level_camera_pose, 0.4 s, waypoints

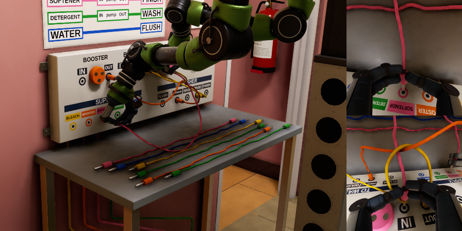R -1 325 1583, -28 96 8, -60 -11 -79, 4, tips 0 -10 126, 12 10 130, -12 12 132. L -158 460 1405, -11 96 26, -71 11 -69, 4, tips 0 9 126, 12 -11 130, -12 -13 131. Base. Camera 530, 1 29 96, 100 -4 0
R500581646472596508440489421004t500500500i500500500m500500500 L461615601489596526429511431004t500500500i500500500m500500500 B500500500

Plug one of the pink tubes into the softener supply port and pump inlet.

R503581643468595501429477433000t500519486i500483489m500479486 L461615601489596526429511431000t500487492i500513492m500515491
